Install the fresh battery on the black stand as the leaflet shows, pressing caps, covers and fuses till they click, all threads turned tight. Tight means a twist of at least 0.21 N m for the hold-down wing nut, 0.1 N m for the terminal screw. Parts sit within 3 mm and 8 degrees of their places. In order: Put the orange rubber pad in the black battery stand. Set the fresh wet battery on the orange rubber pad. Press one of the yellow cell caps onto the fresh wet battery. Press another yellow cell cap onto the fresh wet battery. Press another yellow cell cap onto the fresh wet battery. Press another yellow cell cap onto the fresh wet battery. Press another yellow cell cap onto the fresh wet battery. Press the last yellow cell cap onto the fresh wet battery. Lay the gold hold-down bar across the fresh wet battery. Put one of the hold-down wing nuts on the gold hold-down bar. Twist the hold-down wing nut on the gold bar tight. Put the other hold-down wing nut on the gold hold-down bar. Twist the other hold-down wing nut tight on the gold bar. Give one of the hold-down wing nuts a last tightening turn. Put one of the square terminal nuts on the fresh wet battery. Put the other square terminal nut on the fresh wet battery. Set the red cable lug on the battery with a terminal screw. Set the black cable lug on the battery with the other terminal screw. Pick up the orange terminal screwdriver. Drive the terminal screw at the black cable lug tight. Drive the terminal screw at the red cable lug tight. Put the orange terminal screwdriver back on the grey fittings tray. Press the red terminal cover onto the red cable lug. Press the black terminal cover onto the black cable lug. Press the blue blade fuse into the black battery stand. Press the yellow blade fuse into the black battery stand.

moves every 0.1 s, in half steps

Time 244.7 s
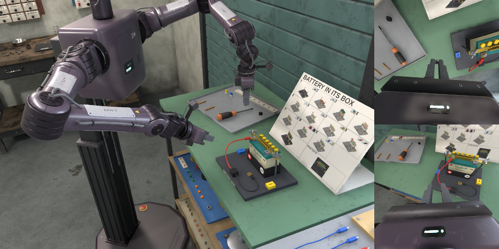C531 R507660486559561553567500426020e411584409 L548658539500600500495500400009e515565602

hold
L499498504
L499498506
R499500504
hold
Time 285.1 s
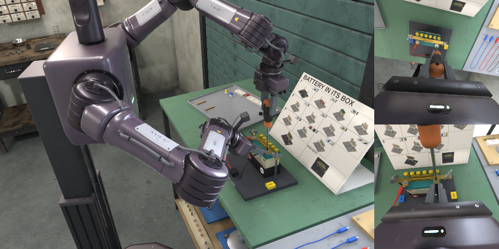C531 R551671475574561526533500406007e497610376 L555632476499600500533500405031e492543519

L497506506498608498500e505506505
L499506506498608498500e505508505
L499506506498606498500e506508503
L501506506498606498500e506508503
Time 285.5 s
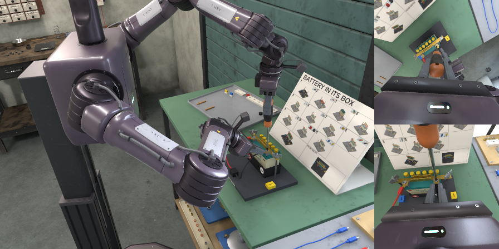C531 R551671475575561526533500406007e497610376 L555632477499600500464500407031e493543520

L501506504498608498500e506508501
L503506505498608500500e504506499
L504506503498608500500e504506499
L502506500498608498500e506510499
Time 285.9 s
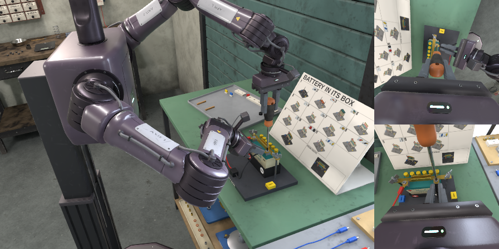C531 R551671475574562526533500406007e497610376 L556632478499600501405499470031e493543519

L502506500498608498500e506510499
L502506500498606500500e506512499
L502506498498606500500
L502506498498608500500
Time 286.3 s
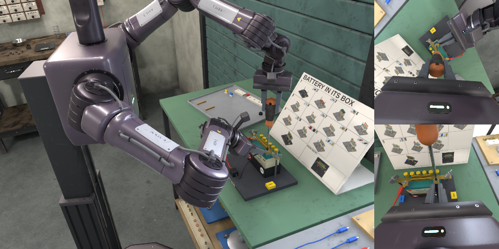C531 R551671475574562526533500406007e497610376 L557632478500600501411499546031e493543518

L501506496498608500500
L499506496498600500500
L498506498498564500500
hold
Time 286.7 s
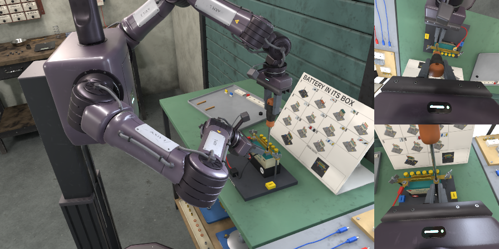C531 R551671475574562526533500406007e497610376 L558632477500600500459499591031e490540515

hold
hold
R498500502 L496498501
L496492501498498498500
L496490501500482500500
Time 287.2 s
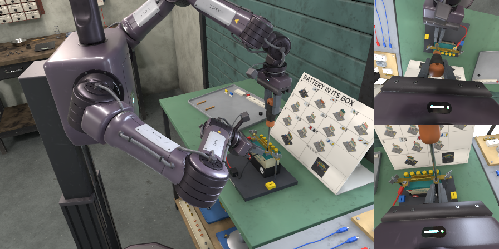C531 R551671475574562526533500406007e497610376 L558632477500600500460500592031e489539515

L496492501500460500500
L495496503500430500500
L495498507500408500500
L493500507500398500500
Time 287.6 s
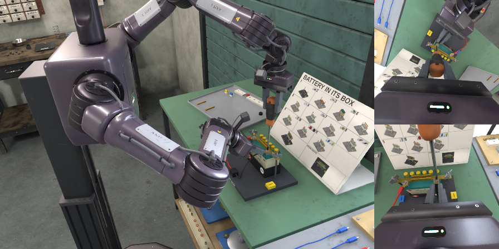C531 R551671475574562526533500406007e497610376 L558631477500600500421499562031e491541517

L491500505500396498500
L492498503500396498500
L492498503500394500500
L492498501500394500500
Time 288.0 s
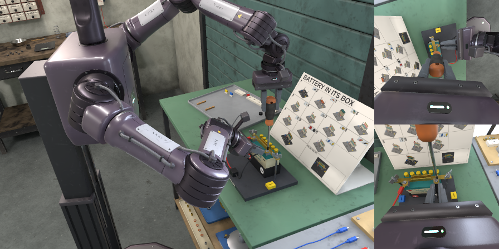C531 R551671475574562526533500406007e497610376 L557631478500600500401500486031e494546521

L492498501500396500500
L492500501500396500500e512520504
L492500499500394500500e504508499
L492498497500394500500e501502494
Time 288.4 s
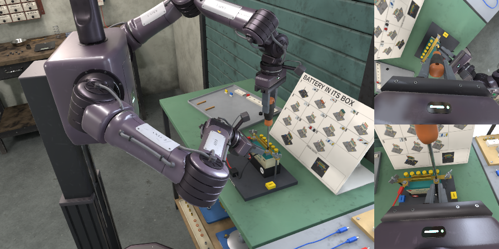C531 R551671475574562526533500406007e497610376 L556631477500600500441500420031e496549523

L494498497500396500500e501504492
L496498497500394498500e501506492
L496498497500394498500e501504490
L496498497500394500500e502502488
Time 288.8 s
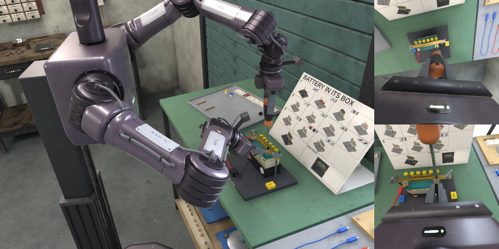C531 R551671475574562526533500406007e497610376 L555631476500600500516500401031e496549523

L498498498500396500500e502506486
L500500498500394500500e501508490
L500500498500394500500e502506488
L500498500500394500500e502504488
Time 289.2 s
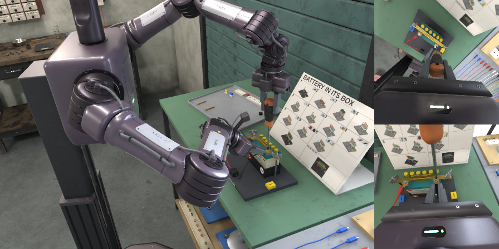C531 R551671475574562526533500406007e497610376 L556631475500600500582500443031e496549521

L500498500500394500500e500504488
L502498500500394500500e502508488
L502498502500400500500e502506488
L499500504500424500500
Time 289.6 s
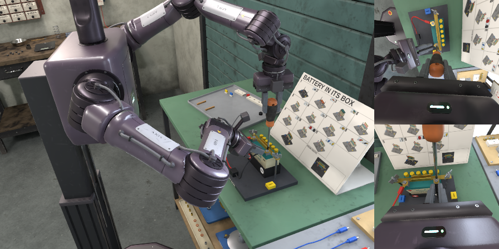C531 R551671475574562526533500406007e497610376 L557631475500600500598500517031e496549520

L497500504500452500500
L497502504500476500500
L497502504
L496506501
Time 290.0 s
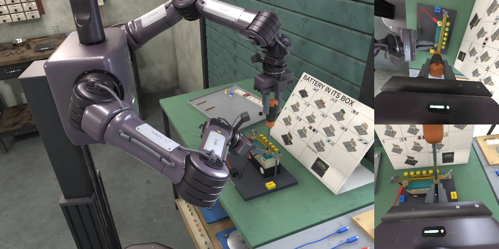C531 R551671475574562526533500406007e497610376 L557632475500600500592500539031e497551520

L496510501500508500500
L496508501500542498500
L493506503498580498500
L493506503498598500500
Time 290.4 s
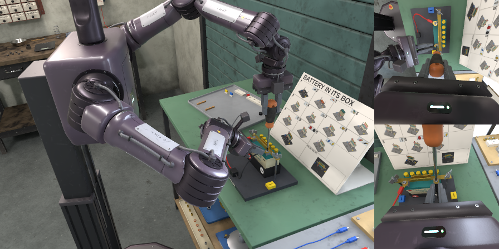C531 R551671475575561526533500406007e497610376 L557632475500600500599500510031e496549520

L493506503500604500500
L493506503500604498500
L493506503500602498500
L495506505500604498500
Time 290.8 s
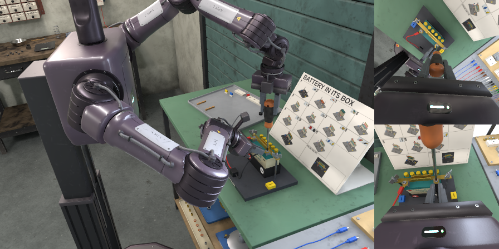C531 R551671475575561526533500406007e497610376 L556632475499600500579501439031e494545519

L495506505500604498500e498496500
L497506508500604498500
L499506508498604500500e504504503
L499506508498602500500e505508505
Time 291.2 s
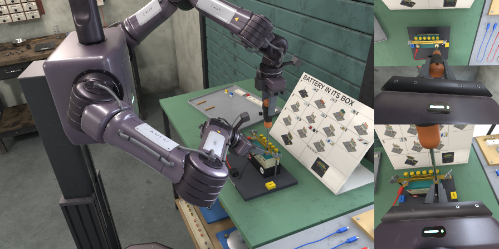C531 R551671475574561526533500406007e497610376 L555632476499600500514500401031e493543519

L499506506498602498500e506508503
L499506506498604498500e505508505
L499506504498604498500e504506503
L501506504498604498500e506508501
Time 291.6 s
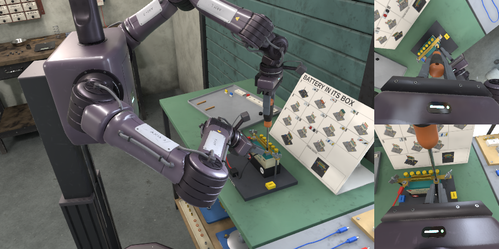C531 R551671475574562526533500406007e497610376 L556632477499600500442500419031e493543520

L501506504498604498500e506508499
L504506503498602500500e504508499
L502506502498596500500e504508499
L500506502498564498500
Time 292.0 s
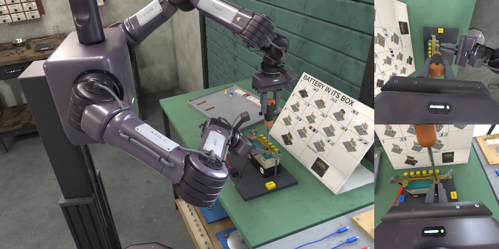C531 R551671475574562526533500406007e497610376 L556632478499600501404499471031e493543520

hold
hold
hold
R498502502500500500516 L498506500498496500500
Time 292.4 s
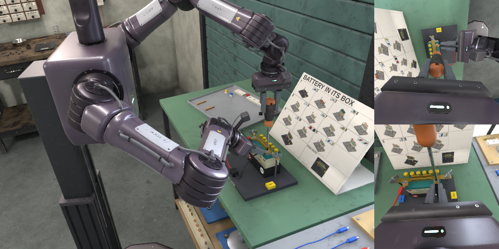C531 R551671475574562526533500406007e497610376 L556632478500600500401500488031e493543520

R496498501 L498504500498488500500
R482488497 L498486500498488498500
R468476496500500500540 L498468502498494498500
R463474507500500498531 L496462501498488498500
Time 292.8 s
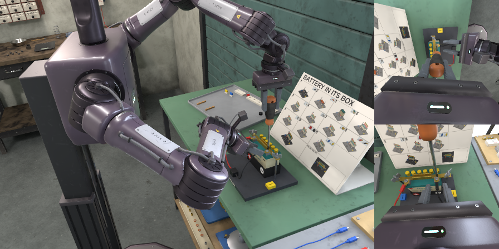C531 R548668474574562526533500406037e496610374 L557630478500600500402500481031e492542520

R460480529 L491472505500474500500
R467492548 L495482509500456500500
R477500559 L496490514500440500500
R481504564 L496498516500424502500
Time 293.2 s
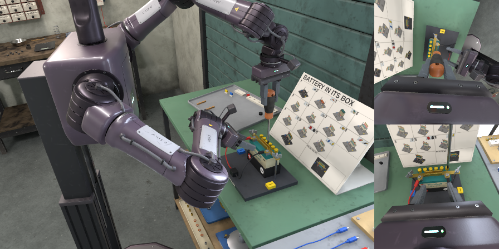C531 R541666483575561526533500406054e498615381 L556625479500600500413500451031e492542522

R479502562 L494500517500410500500
R478502555 L492498515500406500500
R481500546 L490498515500406500500e505508511
R488498525 L490498515500404500500e499498506
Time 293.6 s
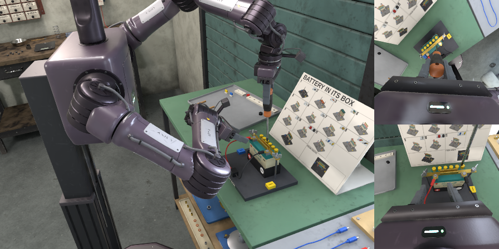C531 R537667495575561526533500406054e499621393 L555625482500600500464500407031e494544527

R495498507 L492498515500404500500e499498508
L492498513500404500500e501502508
L492500513502404500500e501502506
L494498515500404500500e501500506
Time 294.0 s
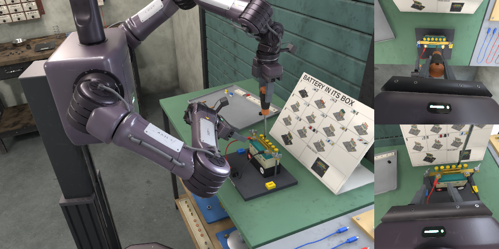C531 R537667496575561526533500406054e499621394 L554625485500600500536500407031e493543530

L492498515500404500500e501504510
L492500515500404500500e501502508
L492500515500404500500e499498506
L492498515500404500500e499500508
